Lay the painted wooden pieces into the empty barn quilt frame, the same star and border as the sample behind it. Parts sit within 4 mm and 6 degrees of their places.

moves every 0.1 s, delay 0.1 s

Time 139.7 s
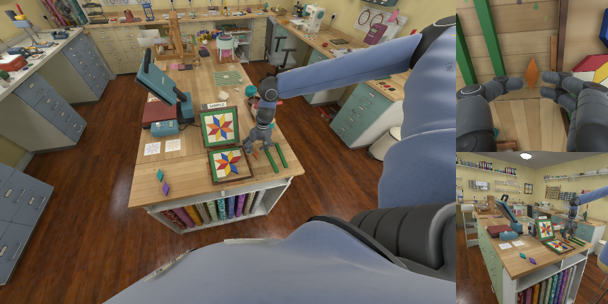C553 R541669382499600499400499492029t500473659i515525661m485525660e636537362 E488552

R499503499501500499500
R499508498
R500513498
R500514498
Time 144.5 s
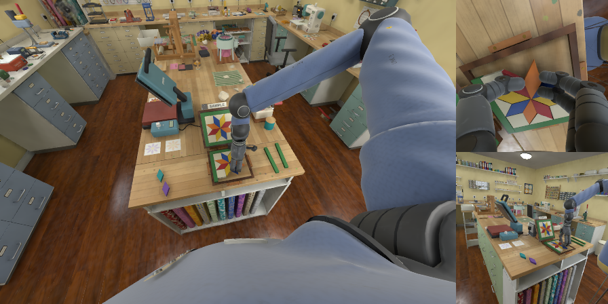C553 R513673363500600501482501402022t500476659i515521661m485521660e606536378 E488552

hold
Rt500503499i500498499
R499498499t500501500i500499500m500499500
Rt500499500i500501500m500501500
Rt500498500i500502500m500503500
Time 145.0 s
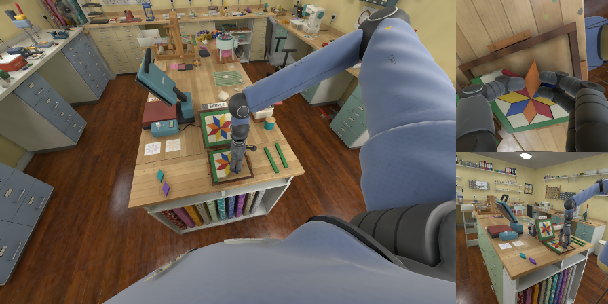C553 R513673363500600501482501402022t500476659i515521661m485521660e605536378 E488552

R500497499t500496500i500504500m500504500
R500496499t500498500i500504500m500504500
R499492499
R499488499
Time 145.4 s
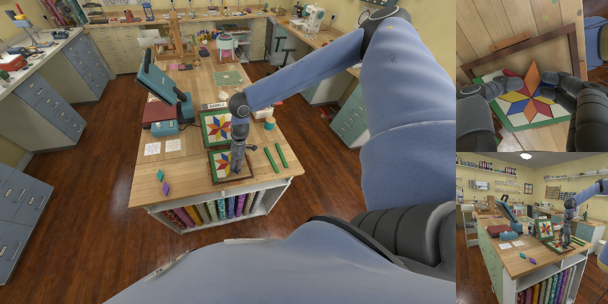C553 R513672363500600501482501402029t500473659i515525661m485525660e606536378 E488552

R499483499e504488496
R499480498i500500499e504485496
R499479499
R499480499
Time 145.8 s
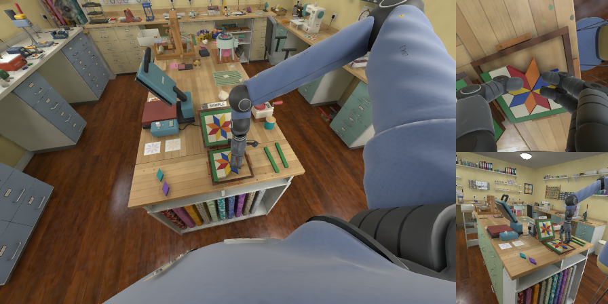C553 R513665363500600501482501402029t500473659i515525660m485525660e606530377 E488553

R500485499
R500490499
R499495498
hold
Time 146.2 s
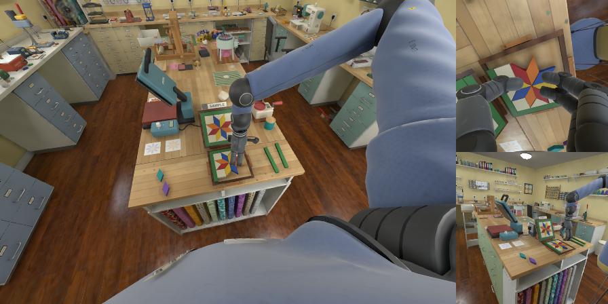C553 R513659363500600501482501402029t500473659i515525660m485525660e608526376 E488552

hold
hold
B500499501
B499497503
B497493506
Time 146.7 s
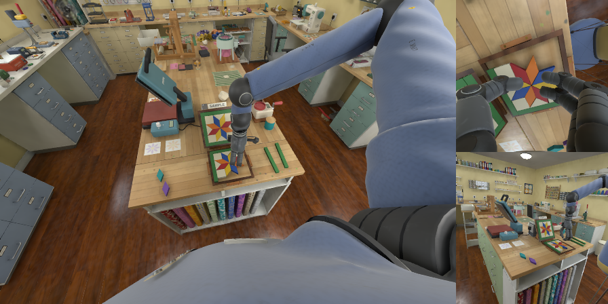C553 R513659363500600501482501402029t500473659i515525660m485525660e608526376 E488552

B496489510
B495486513
B493482515
B491479519
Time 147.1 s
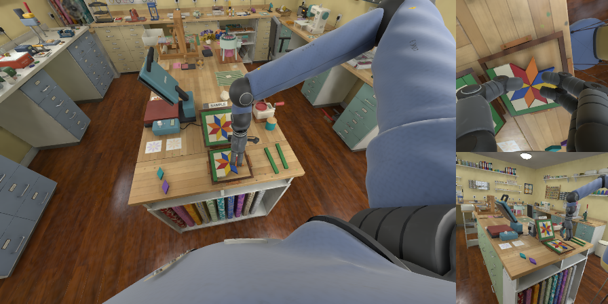C553 R513659363500600501482501402029t500473659i515525660m485525660e608526376 E488552

B490475522
B490472525
B489469528
B487465530
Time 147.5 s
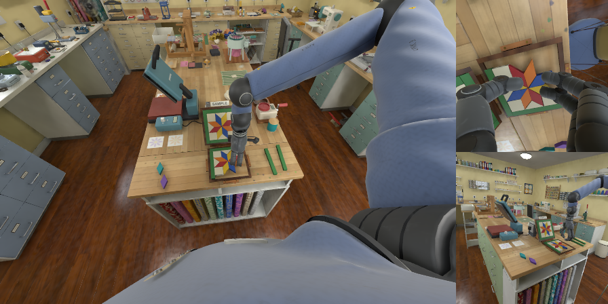C553 R513659363500600501482501402029t500473659i515525660m485525660e608526376 E488552

B486463532
B485460535
B485457538
B484455540
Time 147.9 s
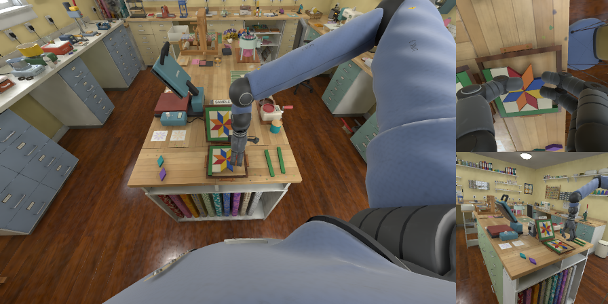C553 R513659363500600501482501402029t500473659i515525660m485525660e608526376 E488552

B483453541
R499499499 B482451543
B482450544
B482448545
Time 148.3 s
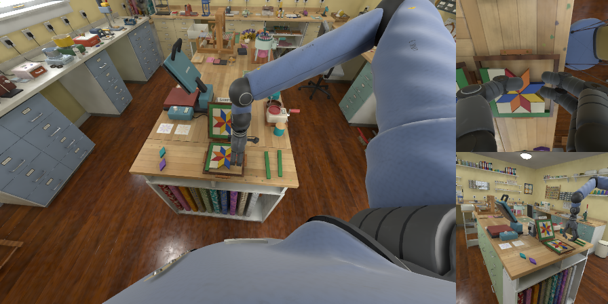C553 R513659363500600501482501402029t500473659i515525660m485525660e608526376 E488552

B481447546
B481446547
B481446548
B481445548
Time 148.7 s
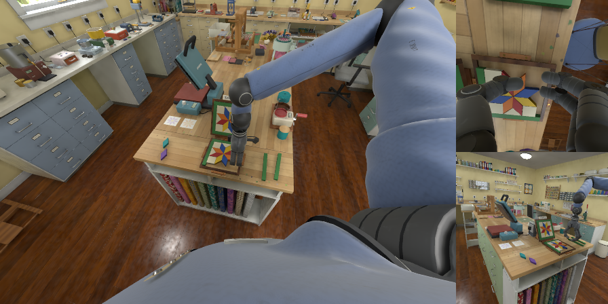C553 R513659364500600501482501402029t500473659i515525660m485525660e608526376 E488552

B481445548
B481445548
B480445548
B481446548
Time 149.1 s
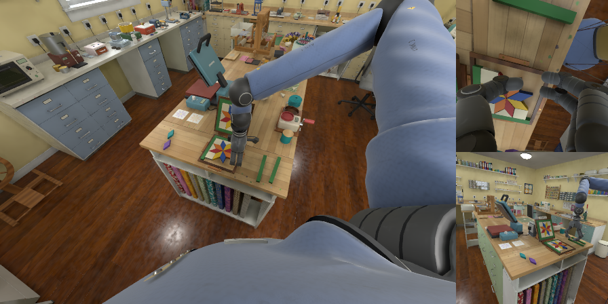C553 R513659364500600501482501402029t500473659i515525660m485525660e608526377 E488552

B481447547
B481448545
B482449544
B483451543
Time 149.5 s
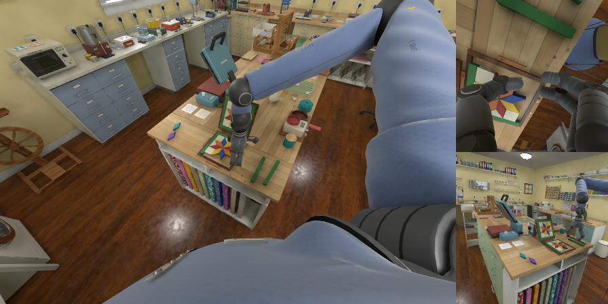C553 R513659363500600501482501402029t500473659i515525660m485525660e607526376 E488552

B484453541
B484455539
B484458537
B485460535
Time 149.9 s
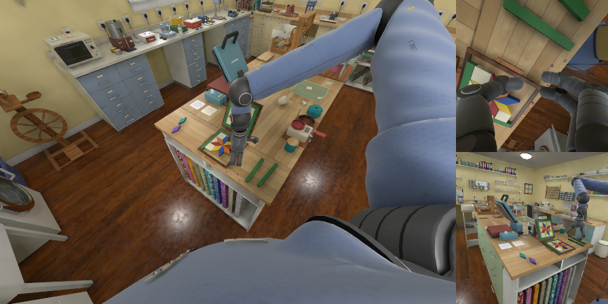C553 R512659363500600501482501402029t500473659i515525660m485525660e607526376 E488552

B487463533
B488465531
B488468528
B489472525
